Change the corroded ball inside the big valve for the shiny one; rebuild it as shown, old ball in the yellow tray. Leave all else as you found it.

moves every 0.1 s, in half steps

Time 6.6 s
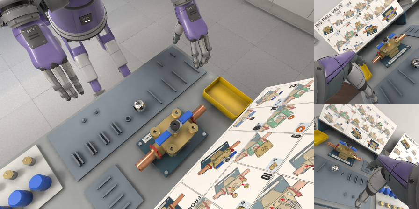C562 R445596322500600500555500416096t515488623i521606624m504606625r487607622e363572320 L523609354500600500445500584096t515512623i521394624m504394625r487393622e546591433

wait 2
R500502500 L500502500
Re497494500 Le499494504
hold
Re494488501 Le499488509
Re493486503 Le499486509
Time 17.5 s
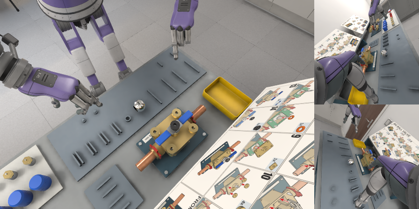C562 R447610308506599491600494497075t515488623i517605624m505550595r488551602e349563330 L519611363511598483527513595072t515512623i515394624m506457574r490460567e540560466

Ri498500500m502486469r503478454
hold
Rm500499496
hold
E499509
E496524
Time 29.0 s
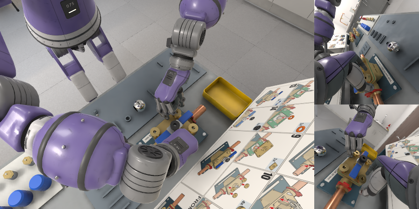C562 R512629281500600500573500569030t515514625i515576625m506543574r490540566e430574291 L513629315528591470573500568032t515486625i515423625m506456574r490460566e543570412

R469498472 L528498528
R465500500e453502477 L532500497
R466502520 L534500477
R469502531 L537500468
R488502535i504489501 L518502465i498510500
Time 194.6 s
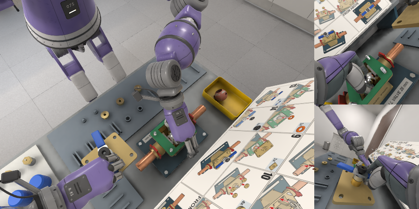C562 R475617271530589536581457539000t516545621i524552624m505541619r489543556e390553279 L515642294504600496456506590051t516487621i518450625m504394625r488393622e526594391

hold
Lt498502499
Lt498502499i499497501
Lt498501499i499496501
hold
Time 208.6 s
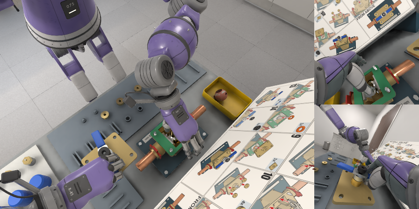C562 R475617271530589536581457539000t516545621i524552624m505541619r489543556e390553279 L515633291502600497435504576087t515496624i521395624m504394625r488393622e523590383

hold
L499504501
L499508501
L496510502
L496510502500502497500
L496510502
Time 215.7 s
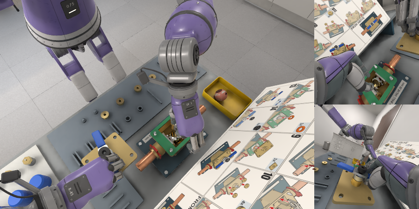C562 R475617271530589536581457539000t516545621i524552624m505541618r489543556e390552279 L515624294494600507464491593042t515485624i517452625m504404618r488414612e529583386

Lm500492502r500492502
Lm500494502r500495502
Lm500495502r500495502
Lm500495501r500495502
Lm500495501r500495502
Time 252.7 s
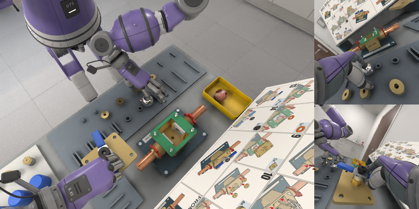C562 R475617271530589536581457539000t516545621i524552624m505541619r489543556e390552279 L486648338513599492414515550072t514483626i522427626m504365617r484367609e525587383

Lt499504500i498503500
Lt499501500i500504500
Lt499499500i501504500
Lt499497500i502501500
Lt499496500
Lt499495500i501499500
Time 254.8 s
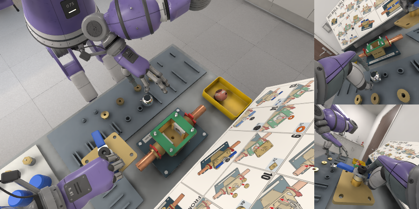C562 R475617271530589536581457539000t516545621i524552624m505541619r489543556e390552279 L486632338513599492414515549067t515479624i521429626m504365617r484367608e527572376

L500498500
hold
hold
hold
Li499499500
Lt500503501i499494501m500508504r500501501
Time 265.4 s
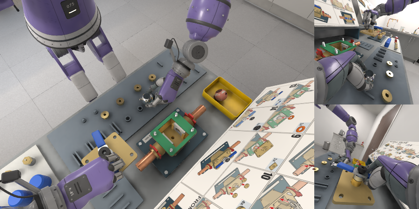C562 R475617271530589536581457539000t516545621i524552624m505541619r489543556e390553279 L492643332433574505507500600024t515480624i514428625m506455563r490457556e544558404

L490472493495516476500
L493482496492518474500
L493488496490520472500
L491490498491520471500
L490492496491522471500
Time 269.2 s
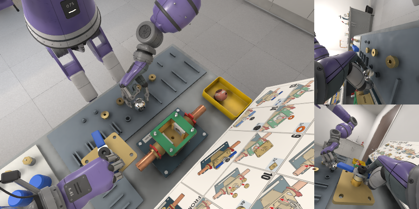C562 R475617271530589536581457539000t516545621i524552624m505541619r489543556e390552279 L484642327529572436591500541024t516480624i516428625m506455563r490457556e542560399

L500502500e502512510
L500504503e502514510
L500504503e502512510
L500504500e499512510
L500504500e499514510
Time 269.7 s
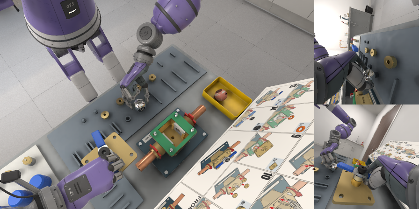C562 R475617271530589536581457539000t516545621i524552624m505541619r489543556e390552279 L484643327529572436591500541024t516480624i516428625m506455563r490457556e542563401

L500504500e499512510
L499504501e500512508
L499502501
Lt500478495
L500498500
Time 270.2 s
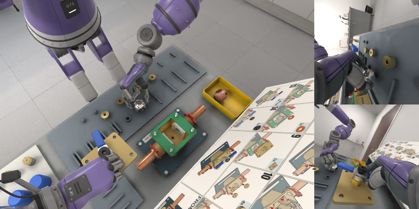C562 R475617271530589536581457539000t516545621i524552624m505541619r489543556e390552279 L484644327529571436591500541024t515480624i516428625m506455563r490457556e542566403

hold
hold
hold
hold
hold
Lt501485497i501515497
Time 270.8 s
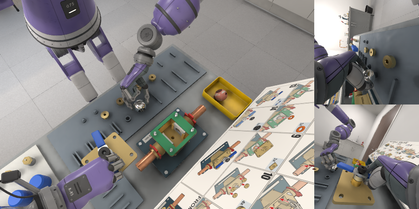C562 R475617271530589536581457539000t516545621i524552624m505541619r489543556e390552279 L484644327529572436591500541024t515480624i516428626m506455563r490457556e542565403

L499500501t500495499i500505499
L499502501t500501500i500499500
Lt500501500i500499500
Lt500502500i500499500
Lt500502500i500498500
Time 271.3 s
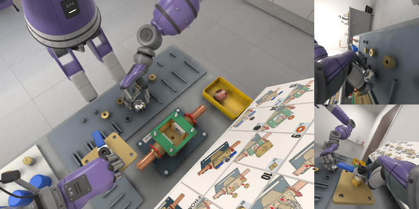C562 R475617271530589536581457539000t516545621i524552624m505541619r489543556e390552279 L484644327529572436591500541028t515482624i516425626m506455563r490457556e542566403

Lt500506500i500494500m500501502r500501502
Lt500510500i500489500m500501506r500502506
Li499492500r500503507
Lm500500506r500502506
Lm500500506r500501504
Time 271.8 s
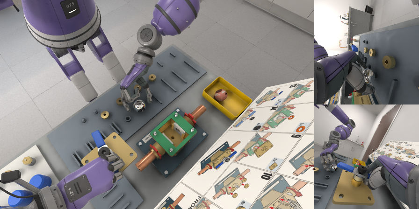C562 R475617271530589536581457539000t516545621i524552624m505541619r489543556e390552279 L484644327529572436591500541042t515492624i515415626m506457569r490460563e542566403

Lr500500503
hold
Lt500499500
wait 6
L496486510
L492470517
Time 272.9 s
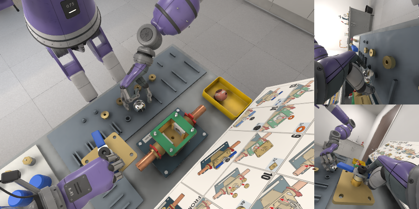C562 R475617271530589536581457539000t516545621i524552624m505541619r489543556e390552279 L483643328529572436591500541042t515492624i515415626m506457574r490460566e542565403

L491458519
L492454517e507476519
L496458510501498501500
L499466504502494504500
L501480499503482508500
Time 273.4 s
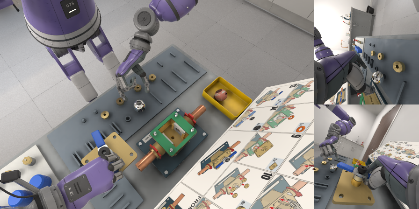C562 R475617271530589536581457539000t516545621i524552624m505541619r489543556e390552279 L482632331529572437590501543042t515492624i515415626m506457574r490460566e544559406

L500490494504472514500
L501496493505466515500
L501498493505466515500
L501498493505466515500
Rt501526486 L502498491505466515500
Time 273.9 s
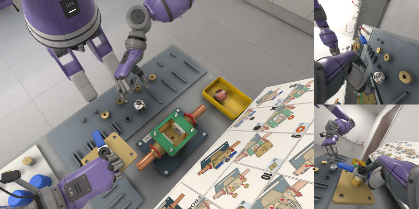C562 R475617271530589536581457539000t516545621i524552624m505541619r489543556e390552279 L483631330535579449575509565042t515492624i515415626m506457574r490460566e543564405

L504498490504466517500e495516485
L504498490504466517500e495514482
L504500490507466517500e493518483
L504498490505468515500e492518485
L507498490505466515500
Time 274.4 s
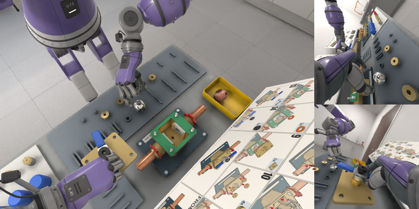C562 R475617271530589536581457539000t516545621i524552624m505541619r489543556e390552279 L484631327535587466546515587042t515492624i515415626m506457574r490460566e541569401

L507500490505466515500
L504500490505466515500
L504500490505466515500
L507500490505466518500
L507500490505468518500e491508483
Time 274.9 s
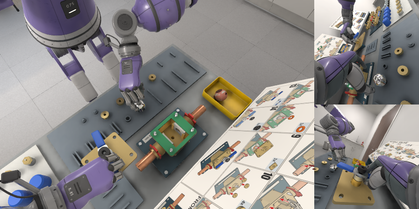C562 R475617271530589536581457539000t516545621i524552624m505541619r489543556e390552279 L485632325529594482514515598042t515492624i515415626m506457574r490460566e538574397

L505500491505468515500
L505498491505466515500
L505500491505466515500
L507500490505466515500
L507500490505468515500
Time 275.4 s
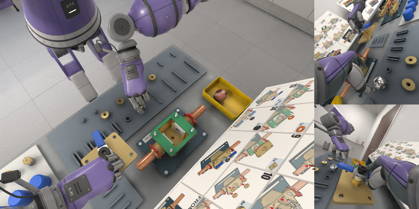C562 R475617271530589536581457539000t516545621i524552624m505541619r489543556e390552279 L486632323520598493485510598042t515492624i515415626m506457574r490460566e535578393

L508500491507466517500e491506483
L505500491507466517500
L505500491505470515500
L504500496503480508500
hold
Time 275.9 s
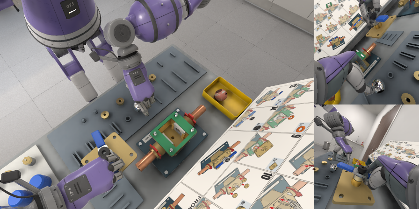C562 R475617271530589536581457539000t516545621i524552624m505541619r489543556e390552279 L488632321506600503455500589042t515492624i515415626m506457574r490460566e533580390

L500500500
hold
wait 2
Lt505498501i500496499m500500501
Lt530482499i502482497m499501515r500501507
Lt551458487i506463488m498472545r499492533
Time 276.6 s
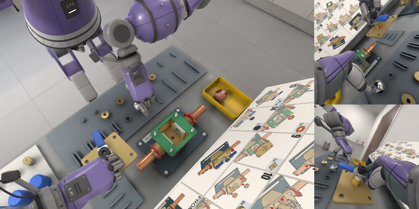C562 R475617271530589536581457539000t516545621i524552624m505541619r489543556e390553279 L488632321506600503455500589040t525488625i515408625m506458578r490460568e533580389

Lt548436468i508454479m498419544r495451553
Lt518429455i509467480m499399513r493407530
Lt488443462i506484487m500426485r494407495
Lt482468477i503495494r497445476
Lt492490493i500500499m500494495
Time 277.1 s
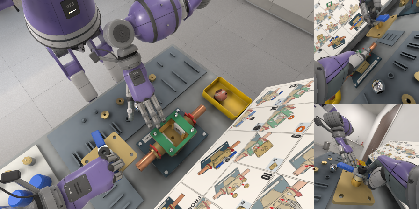C562 R475617271530589536581457539000t516545621i524552624m505541619r489543556e390553279 L488632321506600503455500589025t561399575i526364605m504354609r482360602e533580389

Lt498506505i494519514m500521513r500504504
Rt502525486i493480489m498494495 Lt495521513i491551523m500569515r502544522
Ri494479488 Lt482535513i493574517m501595481r506589505
Rm498493494 Lt467541503i498563505m502573453r507588464
Ri494480489m497492494 Lt463544496i501537497m502531455r505553449
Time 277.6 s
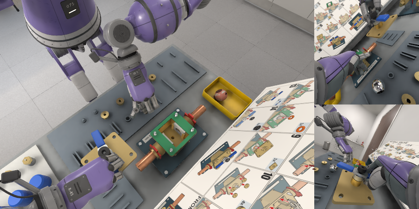C562 R475617271530589536581457539000t517545620i523552624m506542619r489543556e390553279 L488632321506600503455500589000t556411586i516434628m505451596r488446603e533580389

Rt501524486i495479488 Lt468542496i501515497r502514466
Lt472540492i500509498m500501494
Rt500524486i495480488 Lt474541490i499508498r500500495
Rt500524487 Lt481531497i499504499m500504499r500503500
Rt500525487i495480489m498492494 Lt492515505m500500504r499499505
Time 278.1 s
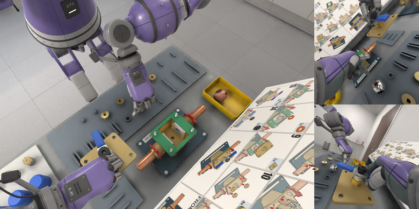C562 R475617271530589536581457539000t517545620i523551623m505541618r489543555e390553279 L488632321506600503455500589000t552413590i515441627m506457575r490461568e533580389

Lt499503506i500505499m500498505r499499505
Lt504497498m499498505r499499505
Rm499493495 Lt511507505m499498505r499498505
Ri495479489 Lt507514510m499498505r499498505
Rt501526488 Lt499511509i500501500m500498505r499498505
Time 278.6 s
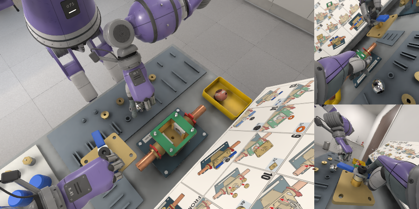C562 R475617271530589536581457539000t516545620i523551623m505540618r489543555e390553279 L488632321506600503455500589000t553419600i516446626m505455583r488459577e533580389

Lt496511509m500497505r500498505
Rt501527487i495478487 Lt500509505m500497505r500497505
Lt505504500m500497505r500497505
Lt504504500m500497505r500497505
Lt505509503m500496505r500497505
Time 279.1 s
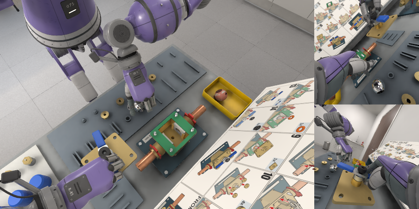C562 R475617271530589536581457539000t516545621i523551624m505541618r489543556e390553279 L488632321506600503455500589000t555430607i516447626m505451591r488455585e533580389

Lt500513507m500496505r500496505
Lt495514508m500496505r500496505
Lt495512507m500496505r501496505
Lt499511504m500495505r500496505
Lt499511504m500495505r500495504
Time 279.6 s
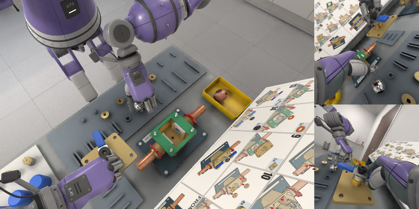C562 R475617271530589536581457539000t516545621i523551624m505541618r489543556e390553279 L488632321506600503455500589000t552449618i516447626m505444599r489449594e533580389

Lt494512505m500495504r500495504
Ri494478488 Lt491514505m500494504r500495504
Lt490516505m500494504r500495504
Lt490516504m500494504r500494504
Ri494479489 Lt489517503m500494504r500494504
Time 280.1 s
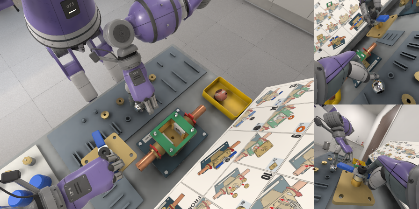C562 R475617271530589536581457539000t516545621i524551624m505541618r489543556e390553279 L488632321506600503455500589015t540471625i516447626m505435606r489441600e533580389

Lt488516502m500494503r500494503
Lt488515501m500493503r500494503
Lt487514500m500493503r500494503
Lt487512498m500493503r500493503
Lt491510498m500493502r500494503
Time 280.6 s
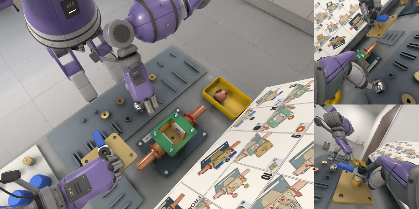C562 R475617271530589536581457539000t516545621i524552624m505541618r489543556e390553279 L488632321506600503455500589041t522492627i516447626m505426611r489432605e533580389

Lt495508498m499493502
Lt498504499m499494502r500497502
Lt499502499m500496502r500498502
Lm500497502r500498502
Lm500498502r500498502
Lm500498502r500498502
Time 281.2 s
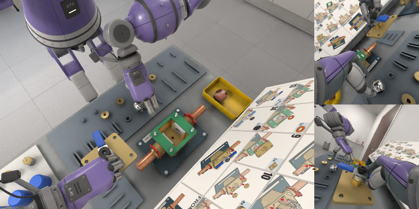C562 R475617271530589536581457539000t516545621i524552624m505541618r489543556e390553279 L488632321506600503455500589056t515501624i516447626m504415616r489424611e533580389

Lm500498502r500498502
Lm500497502r500498502
Lt501485498i501505499m500520493r500519492
Lt504462481m502543461r501538459
Lt506459457r501532460
Lr501512472
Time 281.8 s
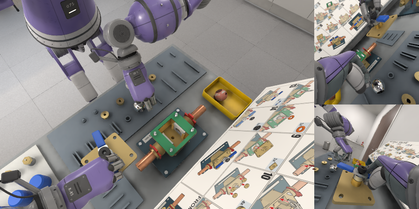C562 R475617271530589536581457539000t516545621i524552624m505541618r489543556e390553279 L488632321506600503455500589000t520459596i517452625m506455581r489459574e533580389

Lr501502490
Lm500501495r501501495
hold
Lt500499498r500500498
Ri495479489
Ri494479488m499494495 Lt500493504m500504499r500502501
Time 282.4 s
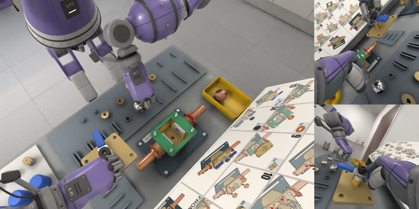C562 R475617271530589536581457539000t516545621i523552624m505541618r489543556e390553279 L488632321506600503455500589000t521456581i518453624m506456575r490460566e533580389

Lt500493504m500500504r500499505
Lt500493504m499498505r499499505
Lt500498507m499498505r499499505
Lt500506510m499498505r499499505
Lt501508510m500498505r499499505
